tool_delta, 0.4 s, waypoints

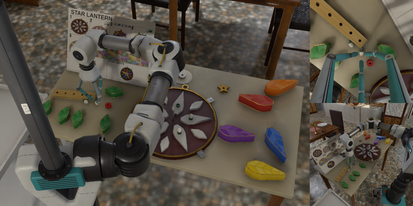R -313 1259 1049, 0 100 0, 100 0 4, 25, tips 0 -19 199, 16 9 199, -16 9 199. Base. Camera 1304, -3 78 63, 100 4 0

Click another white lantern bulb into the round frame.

R500500533500500500499t500500500i500500500m500500500 B500500500
